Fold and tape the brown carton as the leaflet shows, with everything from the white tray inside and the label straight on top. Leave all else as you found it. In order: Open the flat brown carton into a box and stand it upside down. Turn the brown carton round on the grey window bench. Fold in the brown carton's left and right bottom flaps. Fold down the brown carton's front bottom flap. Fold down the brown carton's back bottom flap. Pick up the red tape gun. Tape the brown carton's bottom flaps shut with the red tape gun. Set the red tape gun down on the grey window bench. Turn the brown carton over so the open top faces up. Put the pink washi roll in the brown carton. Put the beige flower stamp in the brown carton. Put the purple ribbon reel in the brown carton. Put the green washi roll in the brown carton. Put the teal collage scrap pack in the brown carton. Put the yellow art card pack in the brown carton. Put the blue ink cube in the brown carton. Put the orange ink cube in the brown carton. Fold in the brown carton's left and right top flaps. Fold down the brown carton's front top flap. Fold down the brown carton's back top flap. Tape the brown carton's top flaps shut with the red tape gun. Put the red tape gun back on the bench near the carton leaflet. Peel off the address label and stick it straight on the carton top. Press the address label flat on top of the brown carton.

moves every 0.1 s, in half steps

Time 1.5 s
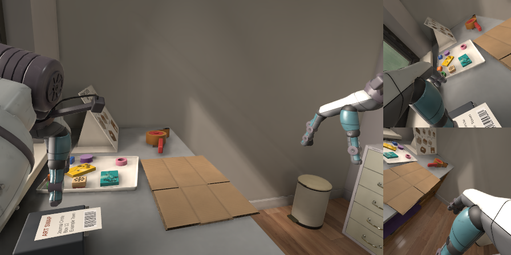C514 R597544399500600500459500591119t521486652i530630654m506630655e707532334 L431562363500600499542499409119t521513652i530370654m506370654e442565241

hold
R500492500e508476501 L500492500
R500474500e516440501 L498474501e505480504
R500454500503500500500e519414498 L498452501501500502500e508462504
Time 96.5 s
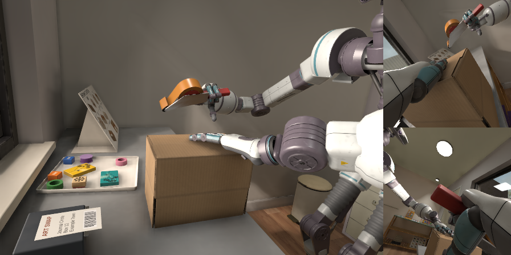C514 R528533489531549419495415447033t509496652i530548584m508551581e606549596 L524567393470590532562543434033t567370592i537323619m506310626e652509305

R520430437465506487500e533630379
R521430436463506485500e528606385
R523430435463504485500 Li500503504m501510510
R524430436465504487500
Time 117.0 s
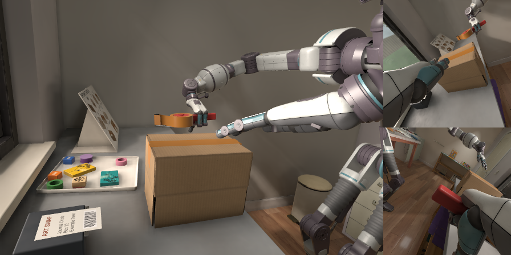C514 R515576533508598484526483405028t486501647i529549585m507551581e588484614 L541542344488599512568517429035t572372592i538323620m507310626e672487295

R496596508e473522481
R500594500
R500584497
R503572498
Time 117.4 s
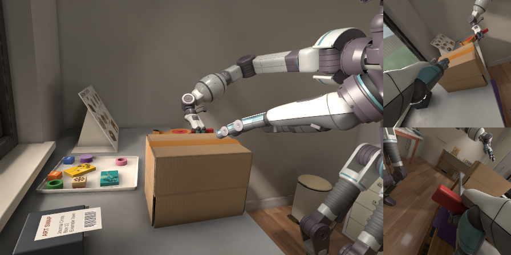C514 R514596534507599485526484405028t486501647i529549585m507551581e582489609 L540542344488599512568517429035t572372592i538323620m507310626e672487295

R502560499
R503552500
R502534499
hold
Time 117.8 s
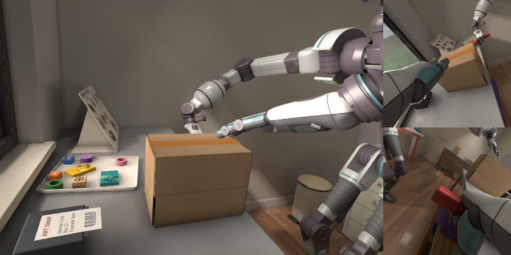C514 R514607534506599485526484405028t486501647i529549585m507551580e580494606 L541542344488599512568517429035t572372592i538323620m507310626e672487295

hold
R501500502500500500500
R500500500
hold
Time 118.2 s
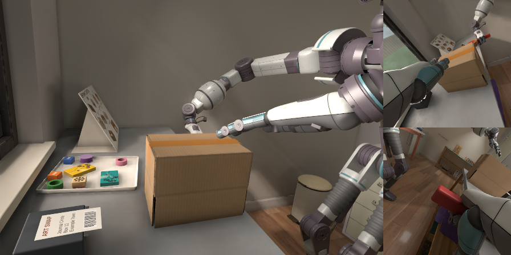C514 R515607534504599485527485405028t486501647i529549585m507551580e580494606 L541542344488599512568517429035t572372592i538323620m507310626e672487295

hold
hold
L502500499
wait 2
R500502500499500496500t497500499m500499500
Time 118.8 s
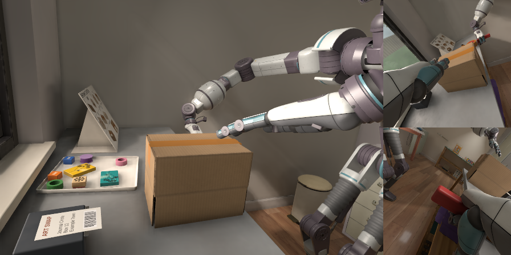C514 R515607534504599485527484405028t485501647i529549585m507551580e580494606 L541542344488599512568517429035t572372592i538323620m507310626e672487295

Rt499499500i500498505m500498502
R500500500498500497500t509495503i500498534m500497518 L499500498
Rt524490505i502528564m500520555
Rt529488504i503571561m499555568
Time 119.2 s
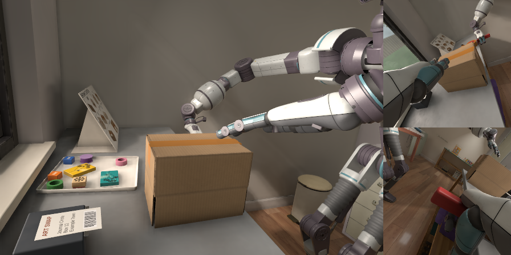C514 R515607534506599484527483405043t501494650i530559639m507555621e580494606 L541542344488599512568517429035t572372592i538323620m507310626e672487295

Ri504577532m499577550
Rt512495500i499549504m499560518
Rt509497500i498519496
Ri497507498m500512499
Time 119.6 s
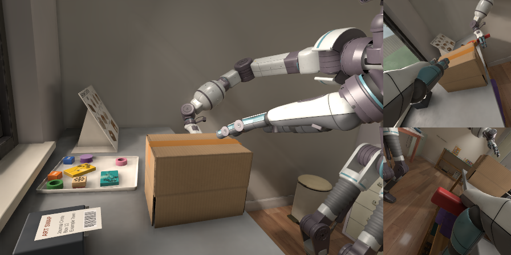C514 R515607534506599484527483405117t520487651i530622656m506626654e580494606 L541542344488599512568517429035t572372592i538323620m507310626e672487295

hold
hold
hold
hold
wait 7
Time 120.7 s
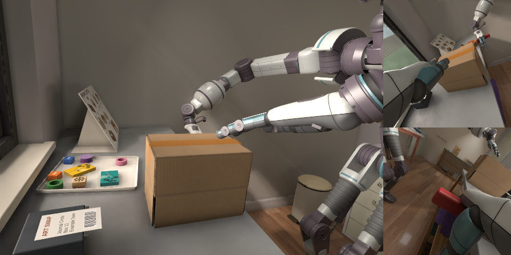C514 R515607534506599484527483405119t522486651i529627654m506631654e580494606 L541542344488599512568517429035t572372592i538323620m507310626e672487295

hold
hold
hold
hold
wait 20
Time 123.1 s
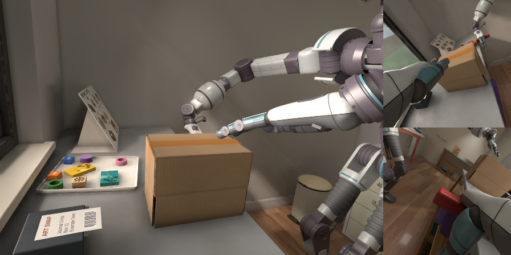C514 R515607534506599484527483405119t522486651i529627654m506631654e580494606 L541542344488599512568517429035t572372592i538323620m507310626e672487295

hold
hold
hold
hold
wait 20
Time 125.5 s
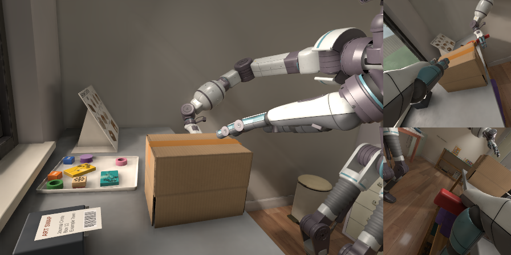C514 R515607534506599484527483405119t522486651i529627654m506631654e580494606 L541542344488599512568517429035t572372592i538323620m507310626e672487295

hold
hold
hold
hold
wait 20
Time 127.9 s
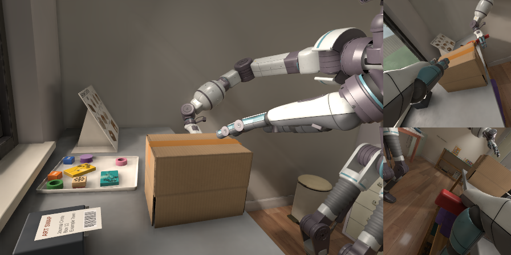C514 R515607534506599484527483405119t522486651i529627654m506631654e580494606 L541542344488599512568517429035t572372592i538323620m507310626e672487295

hold
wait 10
Lt505503502i499502503m500501501
Lt524525516i497513514m500510509
Lt525560538i495524522m499524519
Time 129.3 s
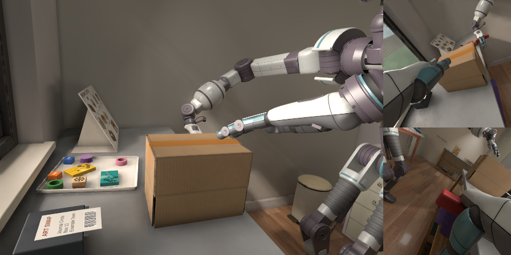C514 R515607534506599484527483405119t522486651i529627654m506631654e580494606 L541542344488599512568517429036t576374593i537324621m507311627e672487295

Lt495593555i494534526m499536522
Lt442608547i495532520m499545518
Lt427584523m500533510
Lt452546504i499512505m500520504
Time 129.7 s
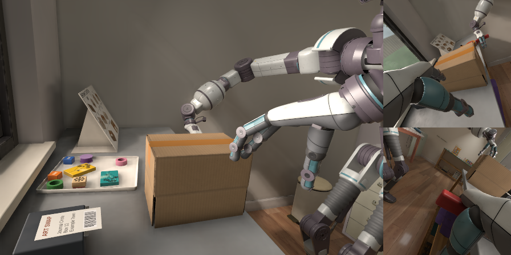C514 R515607534506599484527483405119t522486651i529627654m506631654e580494606 L541542344488599512568517428109t546494656i530366652m506363654e672487295

Lt477520496m500507501
Lt491507497
hold
hold
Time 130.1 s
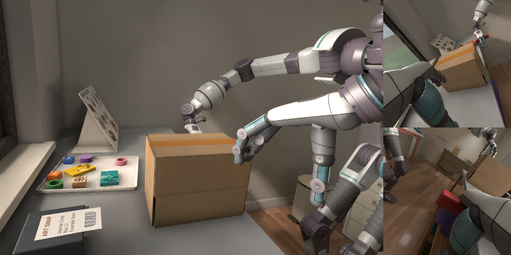C514 R515607534506599484527483405119t522486651i529627654m506631654e580494606 L541542344488599512568517429119t522513652i530370653m506370655e672487295

Lt499501500
hold
hold
hold
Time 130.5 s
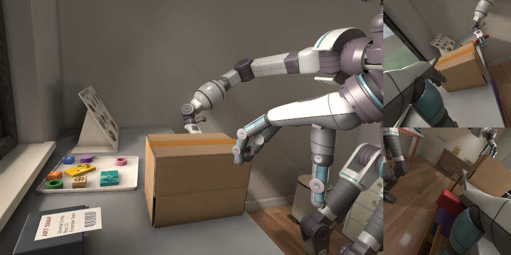C514 R515607534506599484527483405119t522486651i529627654m506631654e580494606 L541542344488599512568517429119t522514652i530370653m506370655e672487295

hold
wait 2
R500456500 L494508505501506504500
R500410497 L487516510501510512500
R499384496e530452530 L486520511501512514500
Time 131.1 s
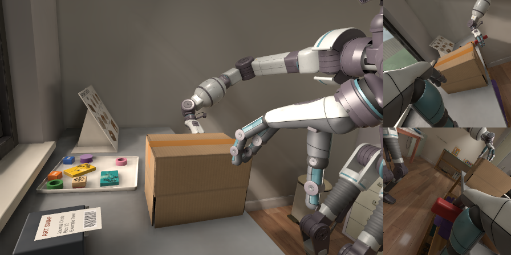C514 R515598533506599484527483405119t522486651i529627654m506631654e582491609 L539543345485598513564520426119t522514652i530370653m506370655e671488296

R500388493 L486520508504512515500
R492392486495500504500 L485522507504514515500
R485404477489500506500 L483524508503514513500
R476420463482500509500 L483522511501512514500e491516505
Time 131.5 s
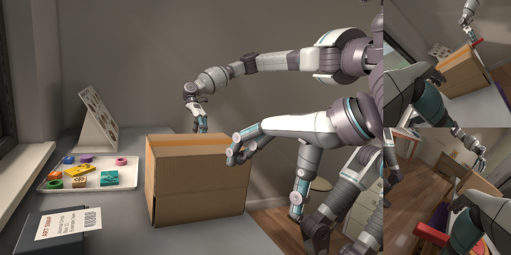C514 R514578531504598482527482406119t522486651i529627654m506631654e588484613 L536547346477596517556527421119t522514652i530370653m506370655e669493297

R466434453477502515500 L483522511501512514500
R459452443472502519500 L485520509504512515500
R455468441469504522500 L486524511504514515500
R449474441470506523500 L483522508503512513500
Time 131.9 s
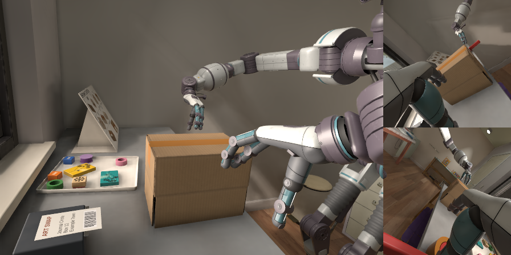C514 R505564518491592463529467410119t522486651i529627654m506631654e587484613 L532552349468592522543535417119t522514652i530370653m506370655e667498298

R446472446471508525500 L482520509503512513500
R444466447469510526500 L485522509501512514500
R442460451471512528500e487510490 L486522511502514516500
R439456456474514528500e487510490 L485522509503514513500
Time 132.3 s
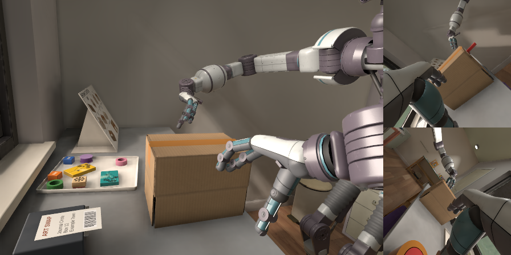C514 R492556506472580446531454416119t522486651i529627654m506631654e584487610 L528556351461588526531540414119t522514652i530370653m506370655e664504300

R436452459475518527500e487512490 L483522508503512513500
R432456464477520525500 L483524511503512513500
R428454469479522526500 L482522509504512515500
R427458478481526525500 L483522511503512513500
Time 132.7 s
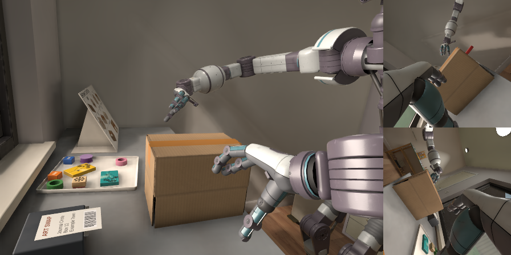C514 R477545498451563440529446421119t522486651i529627654m506631654e581490608 L524560353455583532519544412119t522514652i530370653m506370655e660511303

R427460483483530523500 L483524511501512514500
R423466488489532521500 L485524517501510512500e478520514
R422476494493532518500 L485528519502508509500
R424490503498534514500 L487530525502506506500
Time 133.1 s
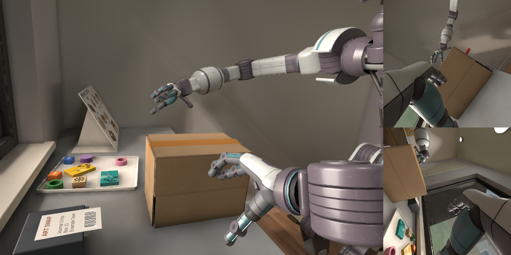C514 R460537496431550448519443420119t522486651i529627654m506631654e579495605 L521565357450579537508546412119t522514652i530370653m506370655e655516306

R428506508503536508500 L489538531500504503500
R433520514507538500500 L487538535
R439530519511536494500 L488534534
R447538523514536489500 L493522523
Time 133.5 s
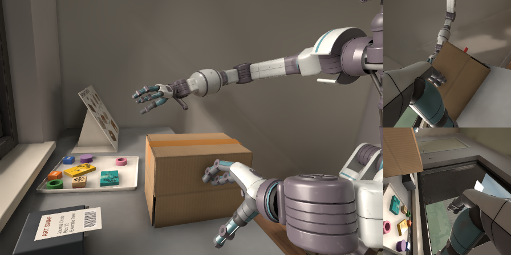C514 R446541499420552469499447415119t522486651i529627654m506631654e576500602 L518573364450578538506546412119t522514652i530370653m506370655e651521310

R450540523516536488500
R458542524516534488500
R465544527516534485500
R472544529518534484500e481500482
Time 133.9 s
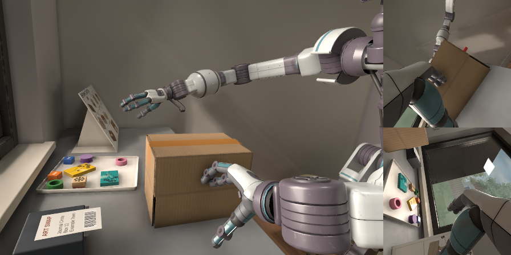C514 R436550506422562494473458413119t522486651i529627654m506631654e572501598 L518574365450578538506546412119t522514652i530370653m506370655e651522310

R479546529517530482500
R489550526518526481500
R499544516519520478500 L500500500
R516538501521510474500
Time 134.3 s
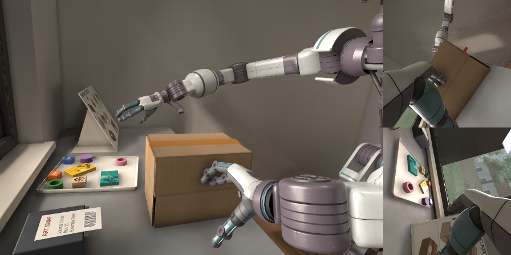C514 R434559511430570514454471416119t522486651i529627654m506631654e568499593 L518574365450578538506546412119t522514652i530370653m506370655e651522310

R527528489518500471500
R539516472515490471500
R547506459512482470500
R552498450508476471500
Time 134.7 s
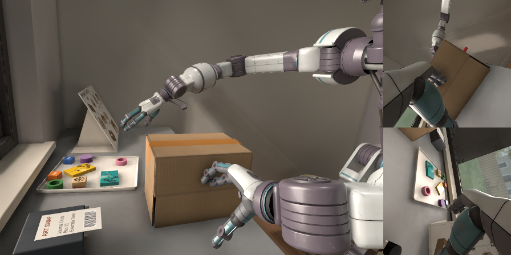C514 R442565507446581522454493411119t522486651i529627654m506631654e563489590 L518574365450578538506546412119t522514652i530370653m506370655e651522310

R553498444505472471500
R555498440502470473500
R554498436497468477500
R553498434494468479500
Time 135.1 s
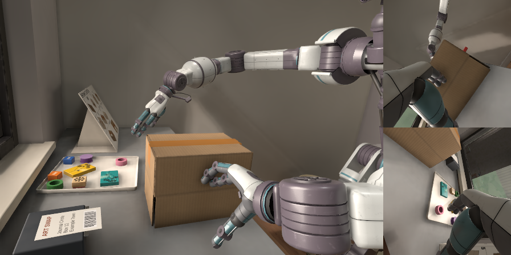C514 R454565494457589513474502403119t522486651i529627654m506631654e560484587 L518574365450578538506546412119t522514652i530370653m506370655e651522310

R553500434491468482500
R553498434488466484500
R551500435485466487500e493524488
R548500438481466489500e496530488 Le500494497
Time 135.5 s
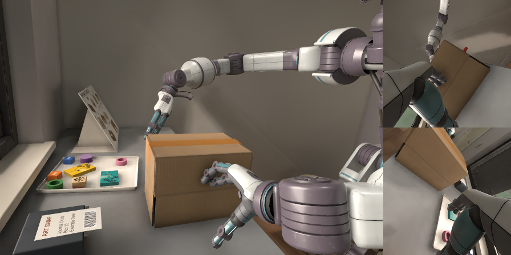C514 R466564480466594497498496400119t522486651i529627654m506631654e558488584 L518574365450578538506546412119t522514652i530370653m506370655e651522310

R546502442478468491500e500540490
R543502447476468495500e501542492
R540504454475470497500
R538504458473472498500
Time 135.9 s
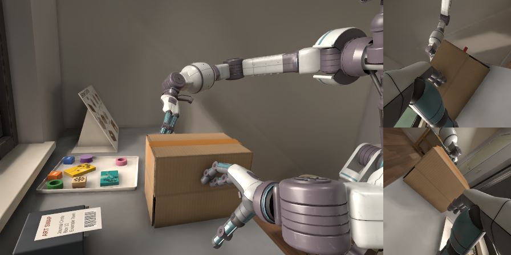C514 R475564469472593478519483403119t522486651i529627654m506631654e558496582 L518574365450578538506546412119t522514652i530370653m506370655e651522310

R536502462472472499500
R535504470473474501500
R531504478471476502500
R527506482472480504500
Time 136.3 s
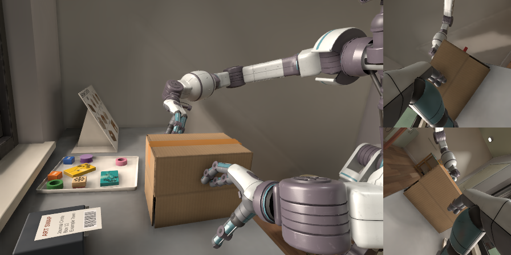C514 R483564460479585452539463416119t522486651i529627654m506631654e560507581 L518574365450578538506546412119t522514652i530370653m506370655e651522310

R524514479477484503500e507538490
R521522474484490502500
R517528469491494502500
R516536465496496501500
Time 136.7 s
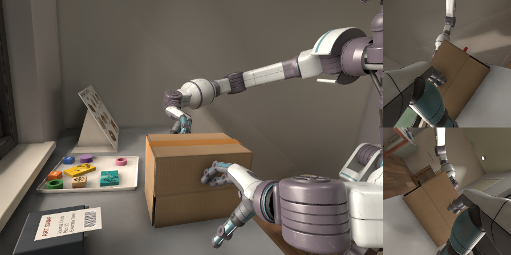C514 R488567455482578441546454424119t522486651i529627654m506631654e561514578 L518574365450578538506546412119t522514652i530370653m506370655e651522310

R512536463
R507524477
R504510492
hold
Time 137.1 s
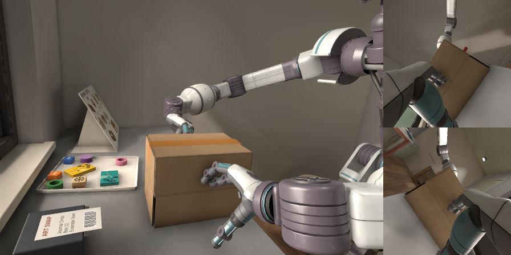C514 R490573449482578439547453426119t522486651i529627654m506631654e560518575 L518574365450578538506546412119t522514652i530370653m506370655e651522310

hold
hold
R499500498
R499498498
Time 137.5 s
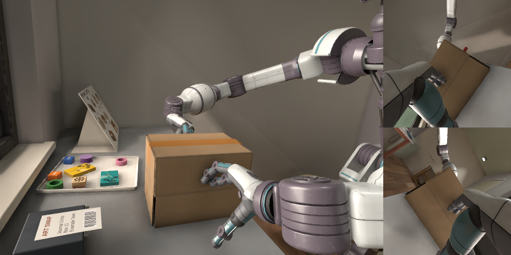C514 R490573449482578440547453425119t522486651i529627654m506631654e561518575 L518574365450578538506546412119t522514652i530370653m506370655e651522310

hold
hold
R500500500
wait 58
R503500500 L503500500
R512500503 L510500503
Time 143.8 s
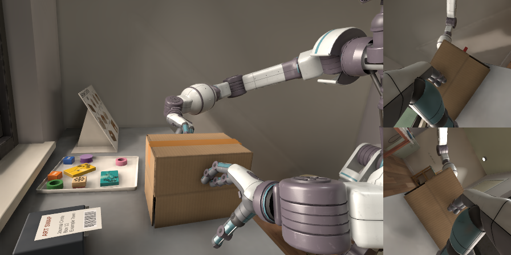C514 R490573449482578440547453425119t522486651i529627654m506631654e561518575 L518574365450578538506546412119t522514652i530370653m506370655e651522310

R519500505 L516500505
R516500505 L514500505501500502500
hold
hold
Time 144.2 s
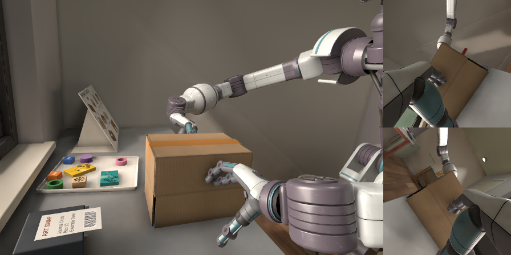C514 R493572450482578440547453425119t522486651i529627654m506631654e562518578 L520574366450578538506547412119t522514652i530370653m506370655e653522309

hold
hold
hold
R501500502
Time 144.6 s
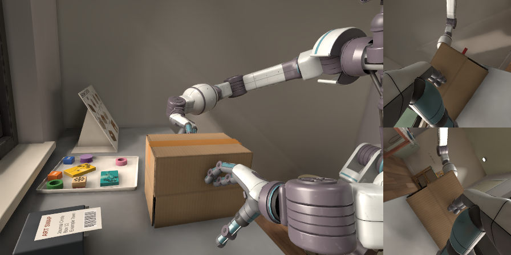C514 R493573450482578440547453425119t522486651i529627654m506631654e562518578 L520574366450578538506547412119t522514652i530370653m506370655e653522309

R501500502
L500500500
hold
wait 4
Le502514506
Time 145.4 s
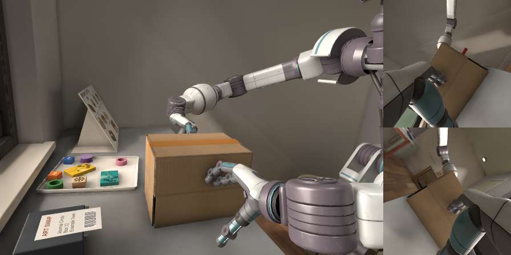C514 R493573450482578440547453425119t522486651i529627654m506631654e562518578 L520574366450578538506547412119t522514652i530370653m506370655e653522309

Le507532512
Re498494501 Le508542517
Le507544520
Le507544522
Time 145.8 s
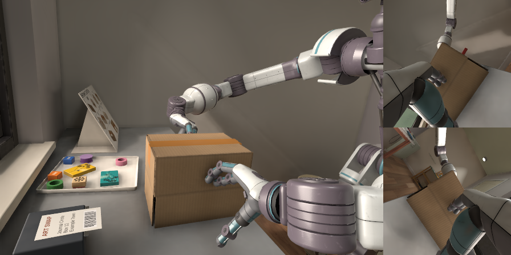C514 R493573450482578440547453425119t522486651i529627654m506631654e562517578 L520574366450578538506547412119t522514652i530370653m506370655e655529312

Le505546524
Le504540522
hold
hold
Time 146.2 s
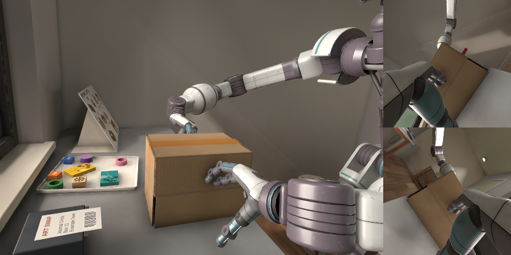C514 R493573450482578440547453425119t522486651i529627654m506631654e562517578 L520574366450578538505547412119t522514652i530370653m506370655e655537316

hold
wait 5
R500500497
R502500493 L498500504
R503500490 L497500510
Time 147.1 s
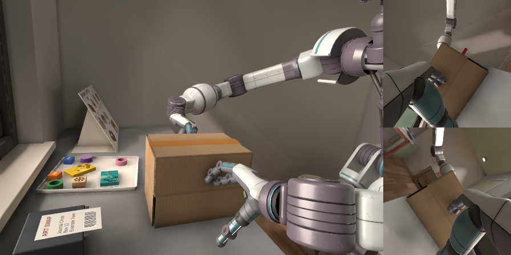C514 R493573450482578440547453425119t522486651i529627654m506631654e562517578 L520574366450578538506547412119t522514652i530370653m506370655e655537316

R504500489 L497500512
R504500489 L497500512
R503502488 L495502514
Ri501505499m499503500 Li500497499
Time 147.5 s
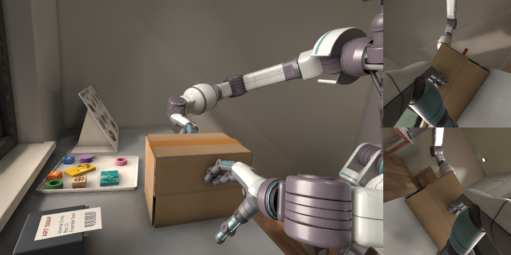C514 R493572449482577439547453426119t522486651i529626655m506627655e562518577 L520574367450577538505547412119t522514652i530373655m506372655e655537317

Ri501506498 Li500495498m500497499
R503504490i501507497m499505499 L496504508i500494498m500496499
Ri501508498m499506499 Li500493498m500495499
Li500493498
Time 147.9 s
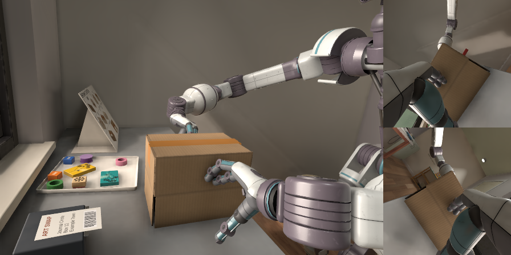C514 R493572449483577439547452426119t522486651i530626654m506627655e562518577 L520574367450577539505548412119t522514652i530374655m506372654e655538317

Rm499507499 Li500492497m501495500
Li500491497m501495500
Ri501508498m499508499 Lm501494499
Li500491496
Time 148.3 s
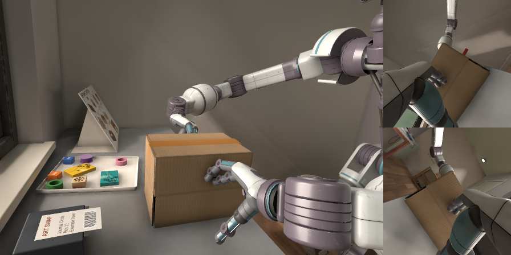C514 R493572449482577439547452426119t522486651i530627654m506628655e562518577 L520574367449577539505548412119t522514652i530373654m506371655e655538317

Ri501509496m499508498 Li499490496m500494499
Ri501510496m499508498 Le497512510
Ri501509496m499509498 Li499494498m500493499e497530522
Ri501504499 Li499495498e498542530
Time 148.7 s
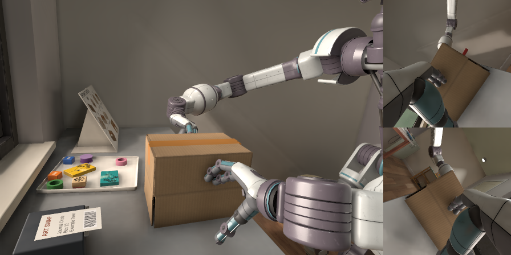C514 R493572449482577439547452426119t522486651i530628653m506629654e562518577 L520574367450577539505548412119t522514652i530372654m505371654e655540319

Ri501502500 Li499496499e497546535
Ri501499501m498509499 Li499498500e495546536
Ri501498501 Li499500500m501492499e494544538
Ri501498501m498510499 Li500497499
